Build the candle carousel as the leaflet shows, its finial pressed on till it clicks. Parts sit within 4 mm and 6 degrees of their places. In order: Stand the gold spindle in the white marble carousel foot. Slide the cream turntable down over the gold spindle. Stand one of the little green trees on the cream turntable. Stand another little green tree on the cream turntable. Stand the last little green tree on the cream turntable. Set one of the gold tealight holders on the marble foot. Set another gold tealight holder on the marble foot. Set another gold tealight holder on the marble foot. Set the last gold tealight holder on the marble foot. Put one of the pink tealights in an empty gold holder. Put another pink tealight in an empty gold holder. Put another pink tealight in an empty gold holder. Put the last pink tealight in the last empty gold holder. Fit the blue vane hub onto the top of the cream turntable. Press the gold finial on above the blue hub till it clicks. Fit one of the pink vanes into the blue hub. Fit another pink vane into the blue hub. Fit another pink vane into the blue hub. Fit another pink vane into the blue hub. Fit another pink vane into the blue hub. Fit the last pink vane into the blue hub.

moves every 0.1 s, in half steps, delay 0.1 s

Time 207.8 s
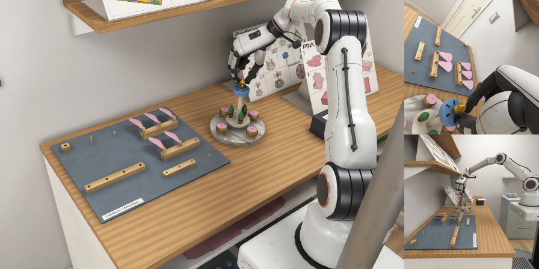C537 R540668567491599514401493486004t530547677i529584677m509562606r486557593l469555585e580584466

R491452489
R480446478498498498500
R462450463498492498500i500501500
R447462451498486498500i500501501
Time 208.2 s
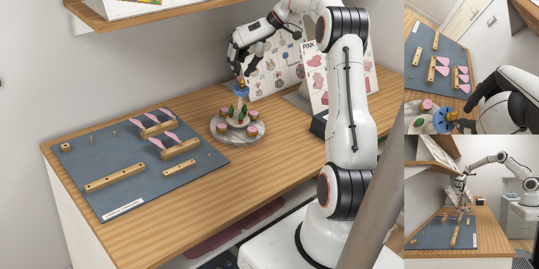C537 R537658564492599513401494485004t530547677i529583677m509562606r486557593l469555585e579580463

R432486438498482498500
R423510431498480498500
R421534429498478498500
R423548433496476498500
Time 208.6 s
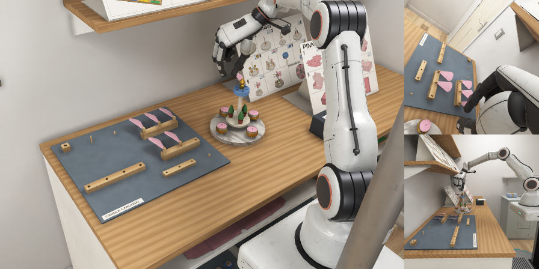C537 R522657551492599512404495472004t530547677i529584678m509562606r486557593l469555585e572575457

R430560437496476498500
R434568442498476500500
R436576444496476500500
R439578448496476498500
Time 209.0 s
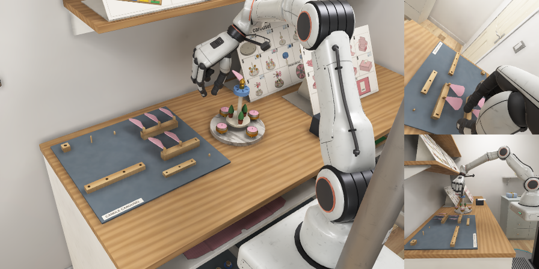C537 R506672538491599508411496455004t530547677i529584678m509562606r486557593l469555585e564578458

R441580451498476498500
R443580455498476498500
R452574462500482500500
R461564470500486500500
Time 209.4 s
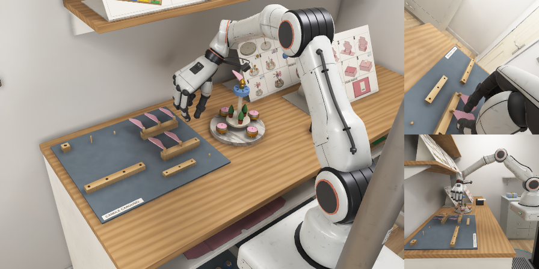C537 R494687529492600505419497441004t530547677i529584678m509562606r486557593l469555585e558583461

R470548477
R479536486500496502500
R489520491
hold
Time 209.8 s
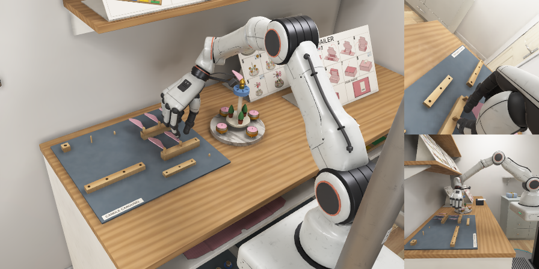C537 R487699524493600504424497435004t530547677i529584678m509562606r486557593l469555585e552588464

hold
hold
hold
hold
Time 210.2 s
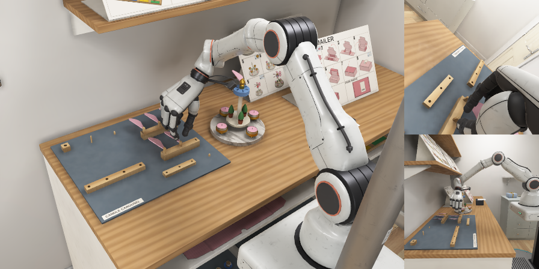C537 R486700524492600504424496435004t530547677i529584678m509562606r486557593l469555585e552589464

R502498500
hold
R502498500
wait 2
R502514500
R502530500
R502532500
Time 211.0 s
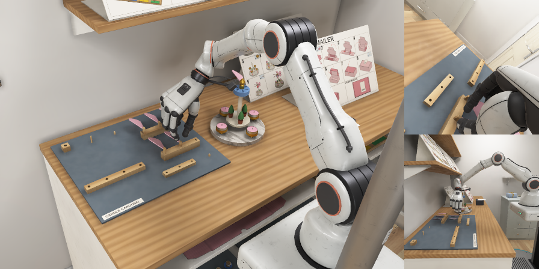C537 R486703524492600504424496435004t530547677i529584678m509562606r486557593l469555585e552589464

R502522500
R502510498
hold
hold
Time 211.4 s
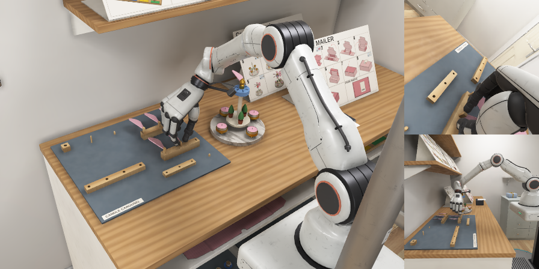C537 R486707524492600504424496435004t530547677i529584678m509562606r486557593l469555585e551592466

hold
Rt499505500i501496499
hold
Rt499505499i500496498
Rt501507498i500496498
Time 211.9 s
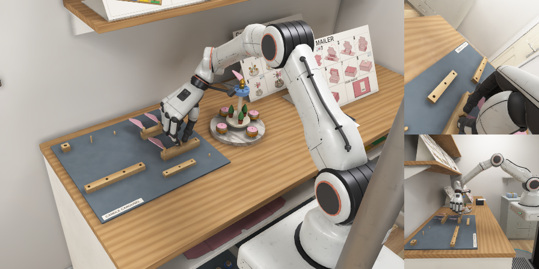C537 R486707524492600504424496435000t529552677i530581677m509562606r486557593l469555585e551592466

Rt501507498i500496498
Rt501505499i500496498
Rt501505499
hold
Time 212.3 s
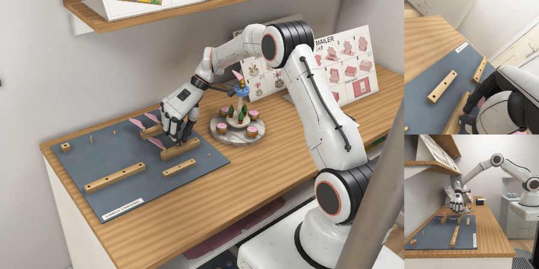C537 R486707524492600504424496435000t529555676i530580676m509562606r486557593l469555585e551592466

hold
R500494500
R500490500
R502484498
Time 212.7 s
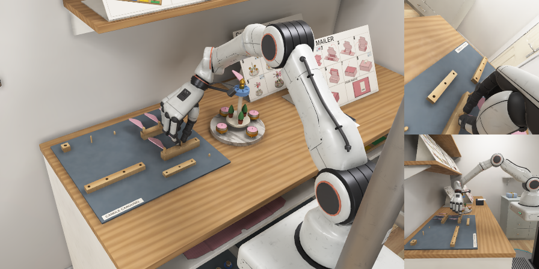C537 R486707524492600504424496435000t529555676i530580676m509562606r486557593l469555585e551592466

R502480498
R502476498
R502476498
R502484498
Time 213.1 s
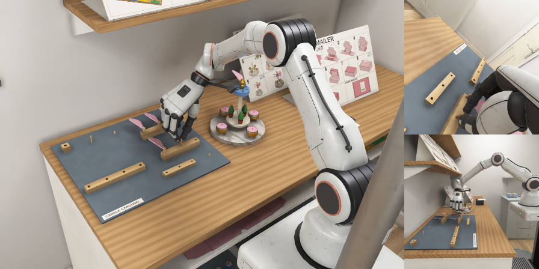C537 R486703524492600504424497435000t530555676i530580676m509562606r486557593l469555585e552590464

hold
R500498500
hold
R502496500
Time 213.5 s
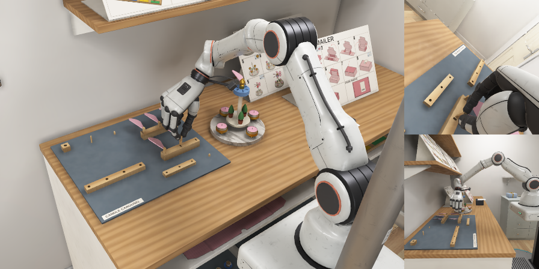C537 R486701524492600504424496435000t530555676i530580676m509562606r486557593l469555585e552589464

R502482498500502500500
R502462498500506500500
R506444499500516500500
R512436499500528500500
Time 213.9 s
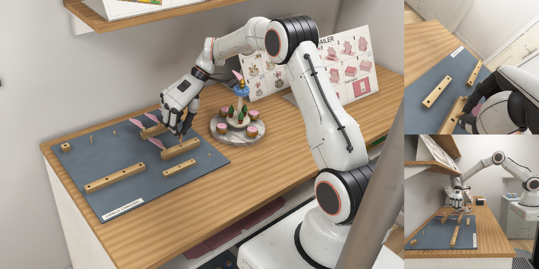C537 R486696524492600504422496438000t530555676i530580676m509562606r486557593l469555585e554585461

R520436498500540502500
R526440499500548502500
R532444503500552502500
R539448504500554502500
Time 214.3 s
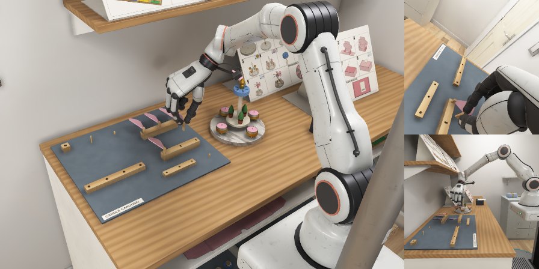C537 R491682525493600507406496466000t530555676i530580676m509562606r486557593l469555585e562572449

R543454508502554502500
R547456509502556502500
R549460511502556502500
R550464513504554500500
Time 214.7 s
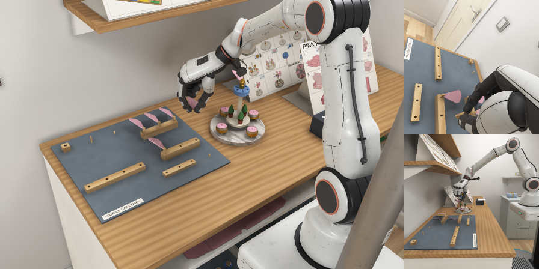C537 R499674527494599509400494502000t530555676i530580676m509562606r486557593l469555585e568564439

R550468517504554500500
R550470517504554500500
R550470519504556500500
R548472519504554498500
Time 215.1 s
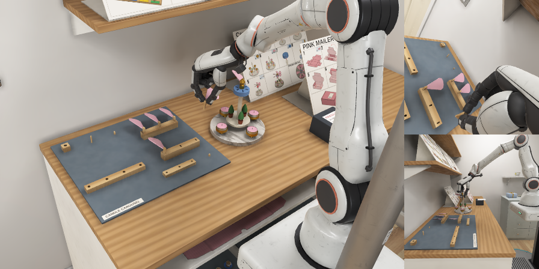C537 R512666531498599512413493548000t530555676i530580676m509562606r486557593l469555585e574557423

R542478518502546498500
R536482519502540498500
R532484517504536496500
R528486515504534496500
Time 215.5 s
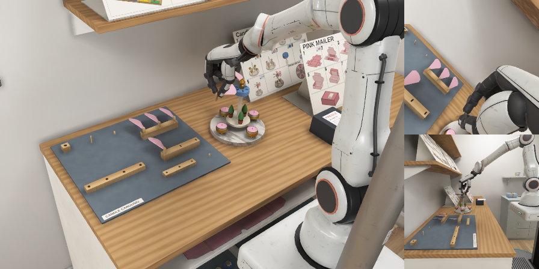C537 R521662535502599512434492575000t530555676i530580676m509562606r486557593l469555585e576555417

R526488516504532498500
R528488515502530498500
R528488515502530496500
R528490517502532496500
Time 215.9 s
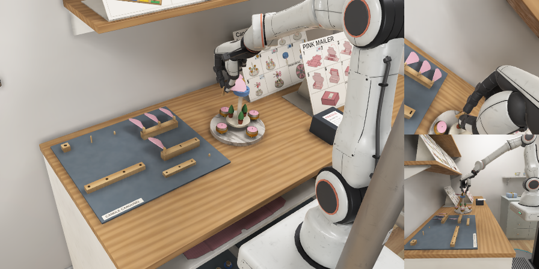C537 R526659538504599512452491587000t530555676i530580676m509562606r486557593l469555585e576555415

R528490519502532496500
R530490521502536496500
R535490527502544496500
R541492532504550496500
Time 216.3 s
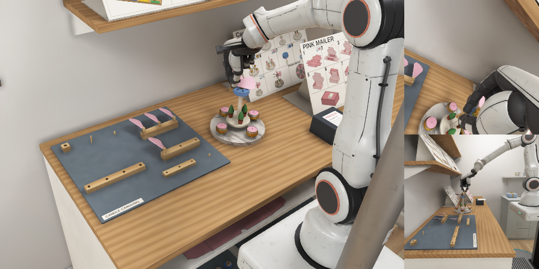C537 R533657543508599511480491598000t530555676i530580676m509562606r486557593l469555585e575555417

R542494538504552496500
R540500540504550496500
R538510542501546494500
R534522541501538494500
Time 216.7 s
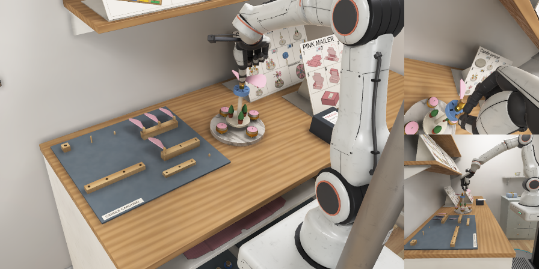C537 R541657549511599508513490599000t530555676i530580676m509562606r486557593l469555585e572557422

R523530534502524496500
R510530523502512496500
R505518512
hold
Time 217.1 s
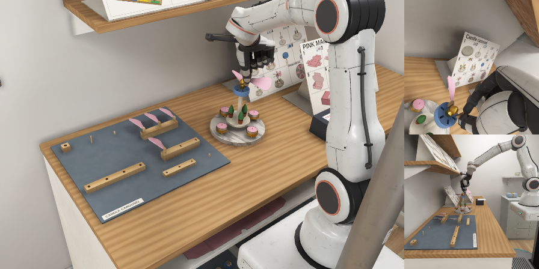C537 R546663557515599505533490594000t530555676i530580676m509562606r486557593l469555585e568561433

hold
R502498498
R502500500500500500500
R502500502494502501500
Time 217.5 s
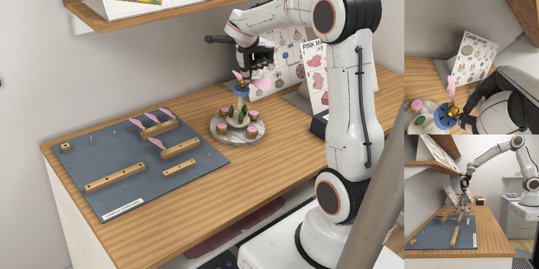C537 R546663557515599506532489594000t530555676i530580676m509562606r486557593l469555585e568561433

R504502502490504503500
R504504504486504503500
R502504502486504503500
R500504502490502503500
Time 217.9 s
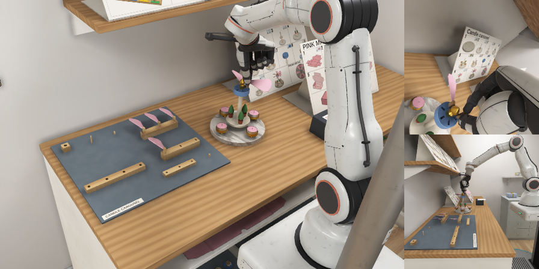C537 R547664557514599499535496594000t530555676i530580676m509562606r486557593l469555585e567563436

R502504500494500503500
R502506498
R502506498
hold
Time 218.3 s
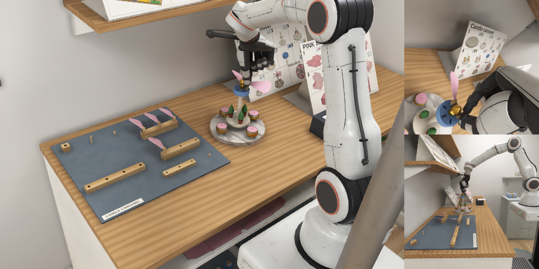C537 R546666557512599494535502593000t530555676i530580676m509562606r486557593l469555585e567564438

hold
hold
hold
hold
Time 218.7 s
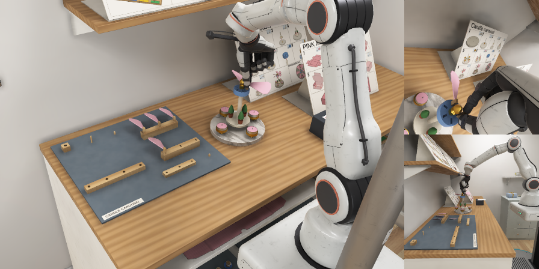C537 R547666558512599494535502594000t530555676i530580676m509562606r486557593l469555585e567564438

R502506498
R502514498
R502514498
R502508498500502500500
R502504498
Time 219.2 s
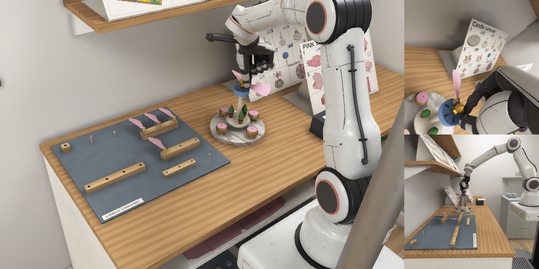C537 R547669558512599494535502594000t530555676i530580676m509562606r486557593l469555585e567564439

hold
hold
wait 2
Rt504497500i500502500
Rt504498499i499502500
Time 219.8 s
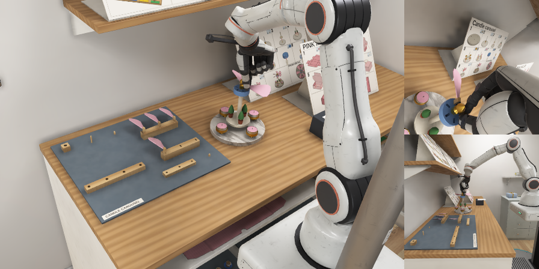C537 R547669558512599494536502593000t530555676i530580676m509562606r486557593l469555585e566565440

Rt504498499
Rt501497500i499502500
Rt499497501i501502500
Rt497497501i501504501
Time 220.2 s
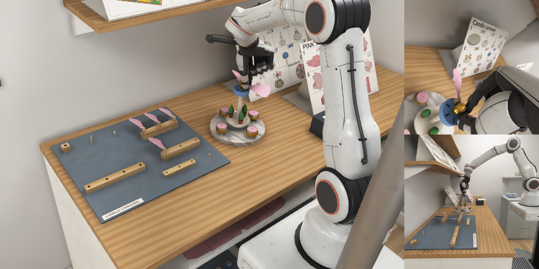C537 R547670558512599494536502593000t534552675i529582676m509562606r486557593l469555585e566565440

Rt496498501i500500501
Rt497498501i499498500
Rt498498501i499498500
Ri500499500
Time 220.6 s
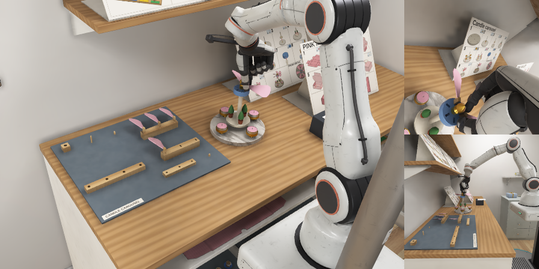C537 R547669558512599494536502593002t530549677i530583677m509562606r486557593l469555585e566565440

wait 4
R502498496
hold
hold
R500498498
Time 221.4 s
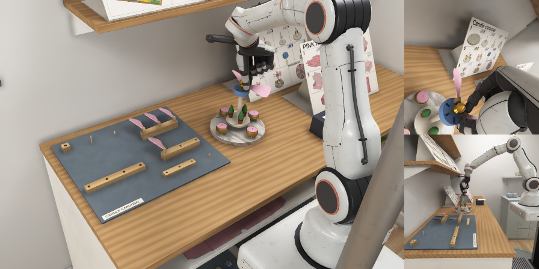C537 R547669557512599494536502593003t529548677i530582677m509562606r486557593l469555585e566564439

hold
hold
R502494498
R502488498
R502478498
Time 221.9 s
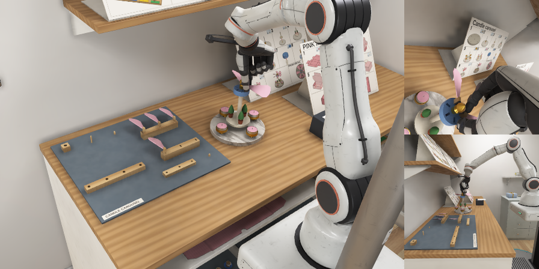C537 R546669557512599494536502593003t529548677i530582677m509562606r486557593l469555585e566564439

R500466496
R493454491
R482446484
R465456471500504502500
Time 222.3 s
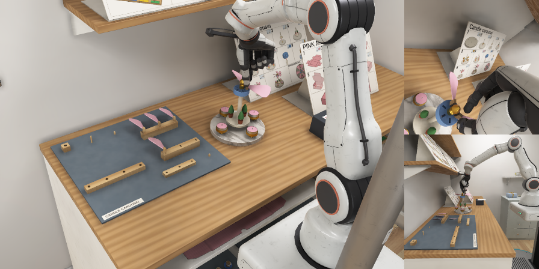C537 R546663557512599494536502593003t529548677i530582677m509562606r486557593l469555585e567563437

R448474459500508502500
R429502455500510502500
R413524454502512504500
R406546465502516504500
